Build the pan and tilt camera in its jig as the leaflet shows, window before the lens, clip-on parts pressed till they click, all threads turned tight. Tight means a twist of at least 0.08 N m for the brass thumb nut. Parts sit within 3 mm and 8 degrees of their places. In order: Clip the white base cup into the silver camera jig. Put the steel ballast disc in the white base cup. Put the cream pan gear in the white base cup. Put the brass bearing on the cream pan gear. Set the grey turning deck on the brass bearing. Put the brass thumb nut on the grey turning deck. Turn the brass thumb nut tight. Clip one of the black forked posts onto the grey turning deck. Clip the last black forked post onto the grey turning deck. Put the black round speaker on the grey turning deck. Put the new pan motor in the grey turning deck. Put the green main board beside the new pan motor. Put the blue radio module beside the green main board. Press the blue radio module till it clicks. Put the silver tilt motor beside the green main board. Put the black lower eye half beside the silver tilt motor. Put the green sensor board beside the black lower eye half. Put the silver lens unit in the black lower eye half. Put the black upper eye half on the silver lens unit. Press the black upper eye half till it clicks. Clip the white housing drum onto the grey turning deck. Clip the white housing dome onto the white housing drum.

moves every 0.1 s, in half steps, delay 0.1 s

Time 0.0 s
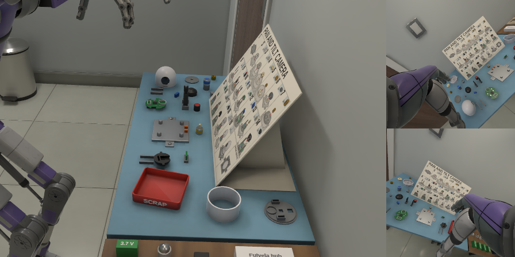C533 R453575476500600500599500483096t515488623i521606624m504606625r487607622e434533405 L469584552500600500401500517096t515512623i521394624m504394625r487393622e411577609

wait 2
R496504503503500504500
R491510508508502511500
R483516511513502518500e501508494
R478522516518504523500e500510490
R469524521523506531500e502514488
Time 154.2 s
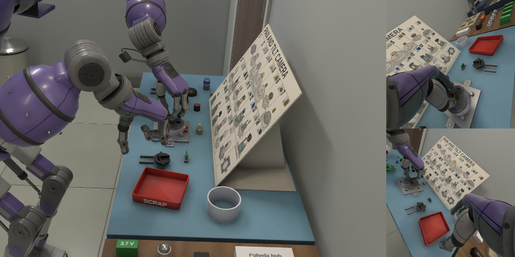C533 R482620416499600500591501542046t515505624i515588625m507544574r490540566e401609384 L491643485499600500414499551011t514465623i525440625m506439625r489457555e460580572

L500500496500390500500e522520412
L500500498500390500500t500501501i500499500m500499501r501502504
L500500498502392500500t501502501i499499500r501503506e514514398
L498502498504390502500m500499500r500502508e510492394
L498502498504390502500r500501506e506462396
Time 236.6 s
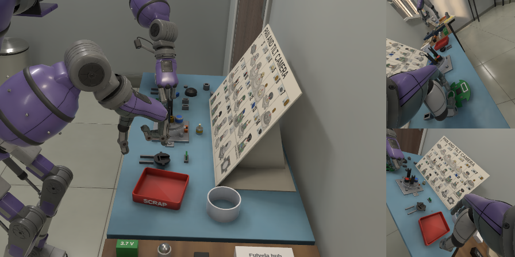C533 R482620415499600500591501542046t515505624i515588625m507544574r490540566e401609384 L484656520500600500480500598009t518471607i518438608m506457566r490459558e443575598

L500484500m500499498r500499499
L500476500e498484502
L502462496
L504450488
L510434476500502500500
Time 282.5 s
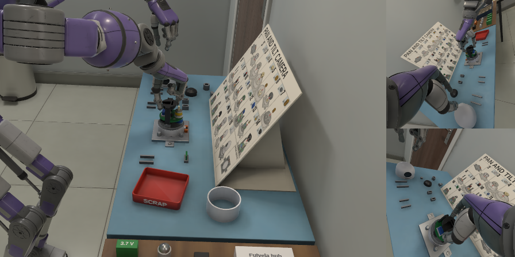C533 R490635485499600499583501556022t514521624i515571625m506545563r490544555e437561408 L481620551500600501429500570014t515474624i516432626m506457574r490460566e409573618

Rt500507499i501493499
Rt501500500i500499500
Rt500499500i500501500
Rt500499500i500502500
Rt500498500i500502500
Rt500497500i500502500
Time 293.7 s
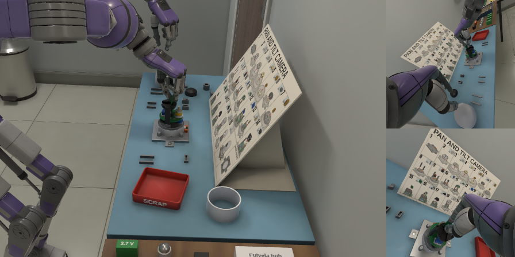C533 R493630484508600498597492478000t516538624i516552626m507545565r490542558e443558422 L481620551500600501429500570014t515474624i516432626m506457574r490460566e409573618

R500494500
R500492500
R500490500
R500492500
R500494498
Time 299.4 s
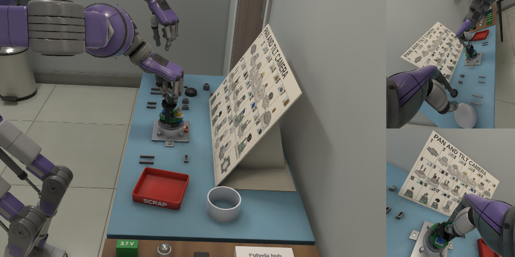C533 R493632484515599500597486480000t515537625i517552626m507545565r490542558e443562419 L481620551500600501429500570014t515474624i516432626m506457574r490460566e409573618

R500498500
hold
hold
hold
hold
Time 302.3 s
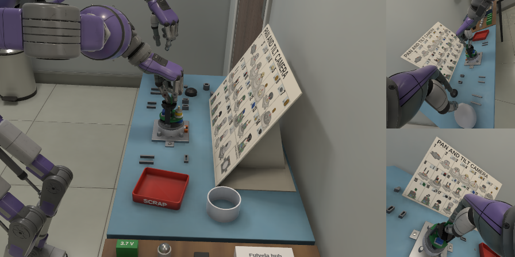C533 R493631484516599503598485485000t515537625i517551626m507545565r490542558e442563416 L481620551500600501429500570014t515474624i516432626m506457574r490460566e409573618

hold
Rt502508497i501495498
R500502500
R500504500
hold
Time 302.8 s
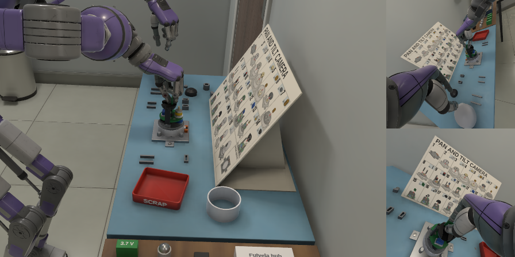C533 R493631484516599503598485485000t516538624i517553626m507545565r490542558e442563416 L481620551500600501429500570014t515474624i516432626m506457574r490460566e409573618

hold
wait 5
R500498500
R498496500
R498496498
hold
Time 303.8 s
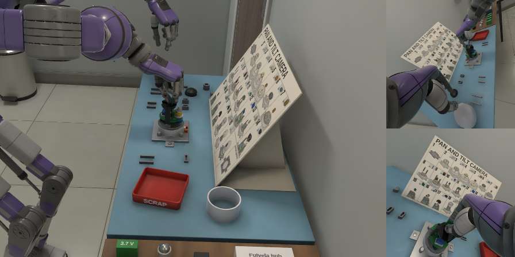C533 R492631484516599503598485485000t516538624i517553626m507545565r490542558e442563416 L481620551500600501429500570014t515474624i516432626m506457574r490460566e409573618

hold
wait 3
R498500502498498500500
R498502502496496502500
Rt501506498i501493497
R500500500498500500500
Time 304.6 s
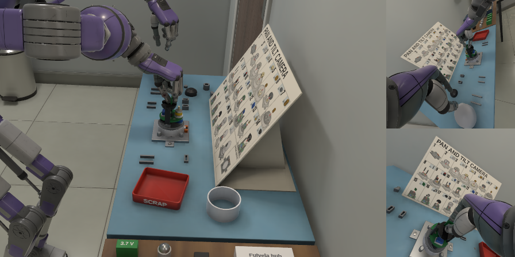C533 R492631484515599502598485487000t516538624i517553626m507545565r490542558e442563417 L481620551500600501429500570014t515474624i516432626m506457574r490460566e409573618

hold
hold
hold
Rt500503499i500497499
Rt500499500i500499500
Ri500501500
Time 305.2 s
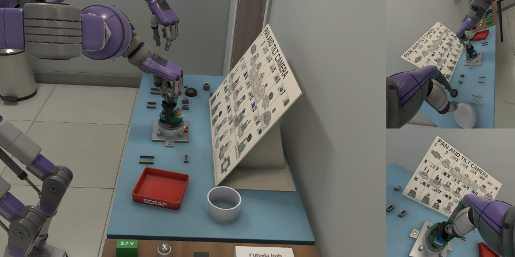C533 R492631484516599501598485486000t515537624i516552625m507545565r490542558e442563417 L481620551500600501429500570014t515474624i516432626m506457574r490460566e409573618

hold
hold
Rt500501500i500499500
hold
hold
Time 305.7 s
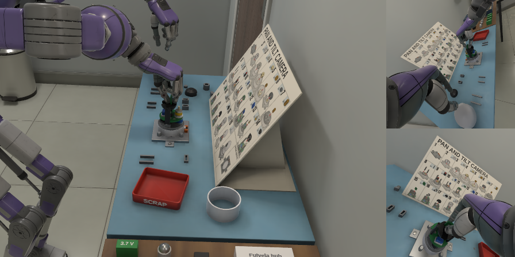C533 R492631484516599501598485486000t515536624i516554625m507545565r490542558e442563417 L481620551500600501429500570014t515474624i516432626m506457574r490460566e409573618

Rt500502499
hold
Rt501502499i500498499
hold
Rt501502500
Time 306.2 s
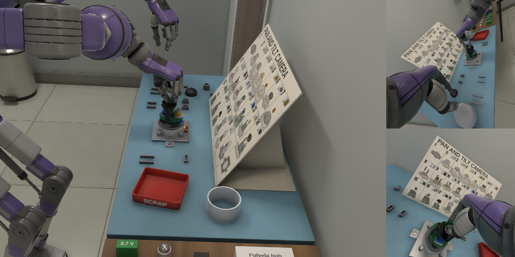C533 R492631484516599501598485486000t515537624i516553626m507545565r490542558e442563417 L481620551500600501429500570014t515474624i516432626m506457574r490460566e409573618

hold
hold
hold
R502500500500496504500
R504500502500494508500
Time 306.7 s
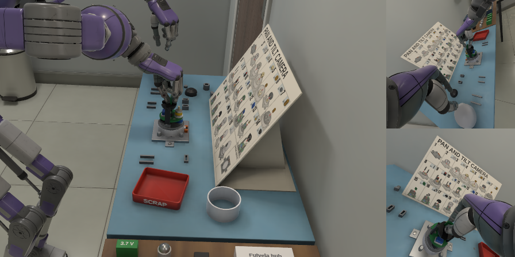C533 R492631484516599501598485486000t516537624i516553625m507545565r490542558e442563417 L481620551500600501429500570014t515474624i516432626m506457574r490460566e409573618

hold
R502500500
hold
hold
Ri500498499
hold
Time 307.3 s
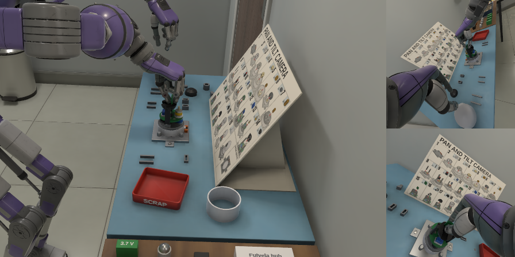C533 R493631484512599501599488489000t516537624i516553625m507545565r490542558e442563417 L481620551500600501429500570014t515474624i516432626m506457574r490460566e409573618

hold
Rt500503499
Ri500497499
hold
R498500500498500500500
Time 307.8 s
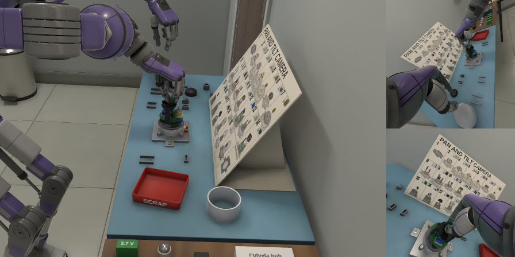C533 R493631484512599502599488489000t516537624i516553625m507545565r490542558e442563416 L481620551500600501429500570014t515474624i516432626m506457574r490460566e409573618

hold
hold
hold
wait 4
Rt500500499i500499500
hold
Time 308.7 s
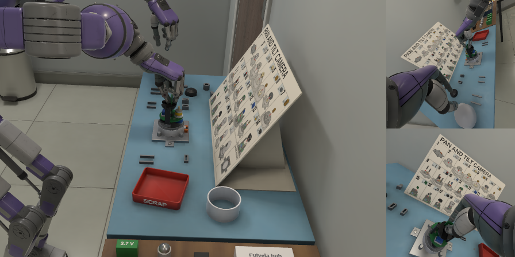C533 R492631484512599501599488489000t516537624i516553625m507545565r490542558e442562417 L481620551500600501429500570014t515474624i516432626m506457574r490460566e409573618

hold
hold
hold
Rt500500501i500500499
hold
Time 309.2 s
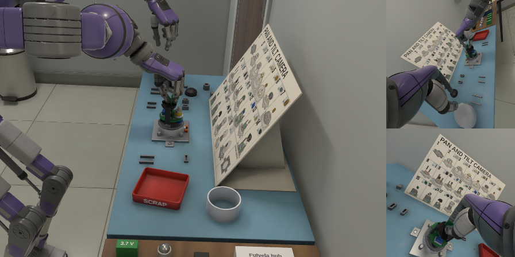C533 R492631484512599501599488489000t515536623i516553625m507545565r490542558e442562417 L481620551500600501429500570014t515474624i516432626m506457574r490460566e409573618

hold
hold
Ri500501500
hold
R502502500502502506500i500501501
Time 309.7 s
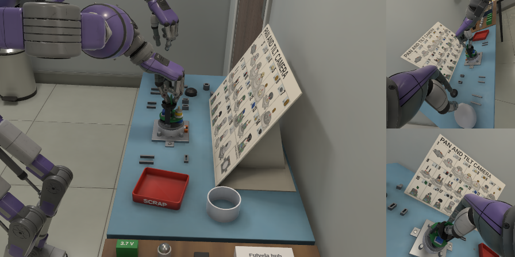C533 R492631484512599501599488489000t515536624i516554624m507545565r490542558e442562417 L481620551500600501429500570014t515474624i516432626m506457574r490460566e409573618

R504502500502506514500e502492508 Le500500502
R504500500502508516500
R502498500i500502500m500500502r500499503
Rr500499505
Rm500498505r500499506
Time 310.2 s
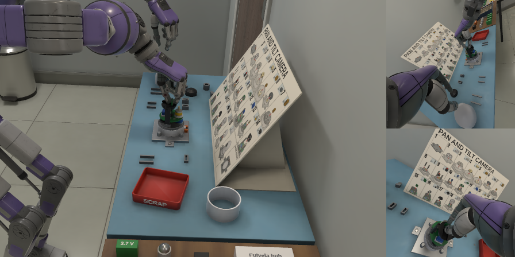C533 R493631484504600502599497485000t515536624i517555625m507545565r490542558e443561418 L481620551500600501429500570014t515474624i516432626m506457574r490460566e409573618

Rm500499504r500499505
Ri499501500m500500502
Rm500500502r500500502
Rm500500502
hold
Rm500500502
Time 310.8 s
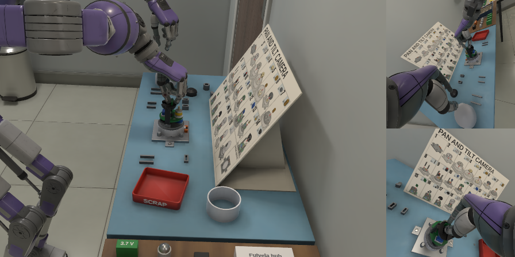C533 R493631484504600502599496485000t515536624i516557625m507543572r490540566e443561418 L481620551500600501429500570014t515474624i516432626m506457574r490460566e409573618

Rm500500502
Rt500496500i500504500m500500502 L502502500500498500500t500505500i499495500
L510506498500494500500t500507500i499493500
L518510494500488500500
L530516490500480500500
R500498500 L540522488500474500500
R500490500 L548528486500468500500
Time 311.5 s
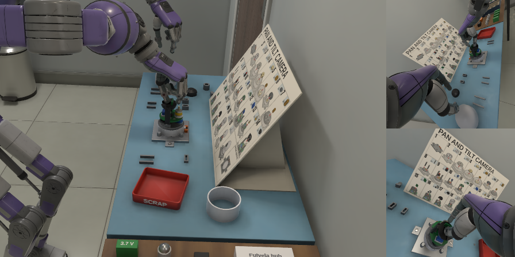C533 R493631484504600502599496485005t515532624i516561625m507544574r490540566e443561418 L486622550500600501422499562024t515480624i515425626m506457574r490460566e415571616

R500476498 L552530486500466498500
R500458492500498502500 L554530486500464498500
R496456470500492502500 L554530484500464498500
R490470432500484502500e458480430 L552530484500464498500
R486486404500476500500e438490402 L552530484500464498500
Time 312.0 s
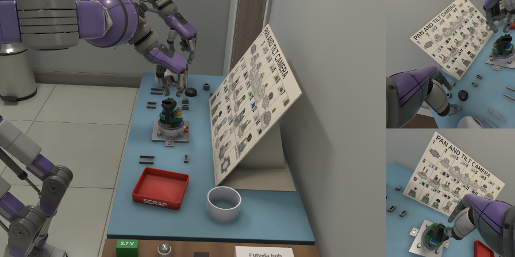C533 R492624482503600502599497487005t515532624i516561625m507544574r490540566e440558415 L498629547499600500408499539024t515480624i515425626m506457574r490460566e425569611

R484494394500474502500e426496398 L552530484500464498500
R482496392498472502500 L554532486500464498500e556496458
R484494392498472502500 L554532486500464500500e558496450
R484494394500474502500 L554528484500464500500
R484498394500474502500 L554530484500464498500
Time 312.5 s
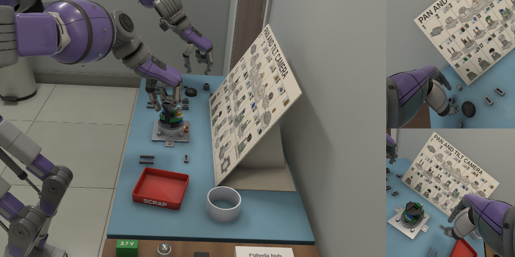C533 R489622455502600501599498510005t515532624i516561625m507544574r490540566e422557391 L512637543500600500400500508025t515480624i515425626m506457574r490460566e440568601

R484496392498474502500 L550530486500466498500
R484494394498472502500 L542526488500472498500
R486494400498474502500 L532522492500478498500
R488496412500478502500 L522520494500486500500
R490498432500482502500 L512518496500492500500
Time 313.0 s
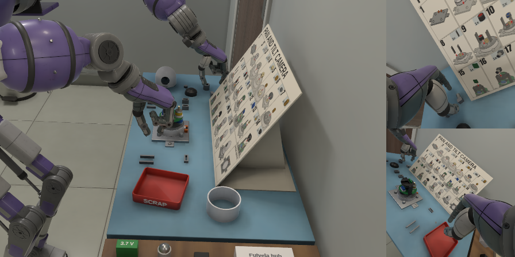C533 R484620426500600501594500535005t515532624i516561625m507544574r490540566e398563375 L524645540500600500402500479025t515480624i515425626m506457574r490460566e452572587

R492498450498486500500e472504490 L506518500
R494500470498492500500 L502512500
R498498486
R500500496 L500500500
hold
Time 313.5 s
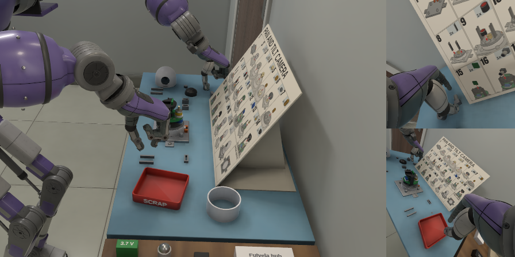C533 R483620417500600500591500542005t515532624i516561625m507544574r490540566e394564374 L525648539500600500403500477025t515480624i515425626m506457574r490460566e452573586

hold
hold
L498514500e506498492
L498526500e504504494
L500528500
L500522500500498500500
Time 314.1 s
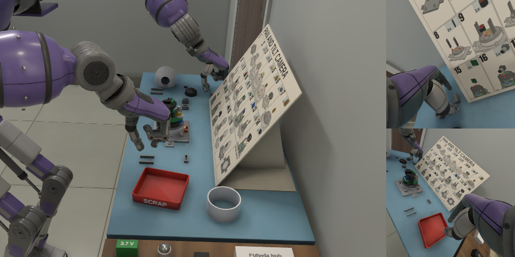C533 R483620416500600500591500542005t515532624i516561625m507544574r490540566e395564374 L525651539500600500403500477025t515480624i515425626m506457574r490460566e453574586

L500516500
L500510500
L500506500
hold
hold
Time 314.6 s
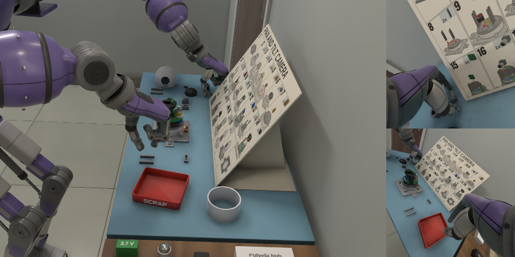C533 R483620417500600500591500542005t515532624i516561625m507544574r490540566e395564374 L525654539500600500403500476024t515480624i515426626m506457574r490460566e453576585

Lt500495500i500506500
hold
Lt500495500i500507499
Lt500496500i500507499
Lt500497500i500506500
Lt500497500
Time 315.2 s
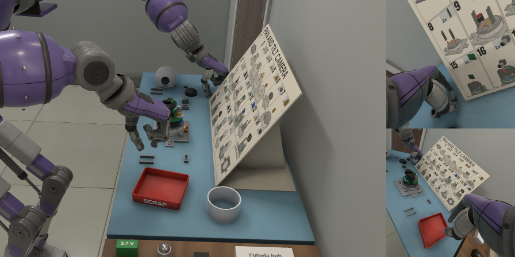C533 R483620417500600500591500542005t515532624i516561625m507544574r490540566e395564374 L525654539500600500403500476015t515475624i515433625m506457574r490460566e453576585

Lt500496500i501505500
Lt500500499i500502500
L500502500t500496499i501506498m500500499
Lt500492498i501510497m500500497r500500497
Li501509498
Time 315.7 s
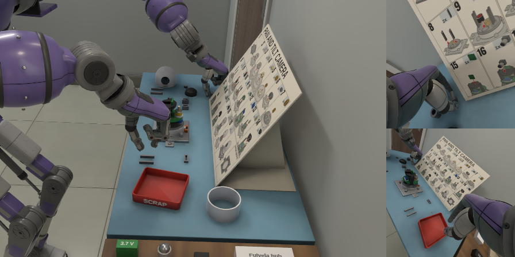C533 R483620417500600500591500542005t515532624i516561625m507544574r490540566e395564374 L525654539500600500403500476013t515474624i515435626m506457574r490460566e453576585

Lt501491498i501507498m500500497r500500497
Lm500500497r500500497
Lm500500497
Lm500500497r500500497
L500494500
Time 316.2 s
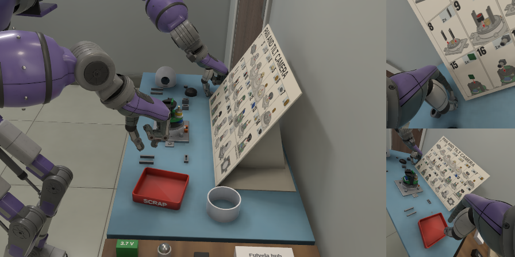C533 R483620417500600500591500542005t515532624i516561625m507544574r490540566e395564374 L525654539500600500403500476012t515473624i515436625m506456569r490460561e453576585

L500482500m500500497r500499497
L496468500500498500500
L488458500500492500500m500500497r500499498
L476462500500482500500
L464480500500472500500m500499498r500499499
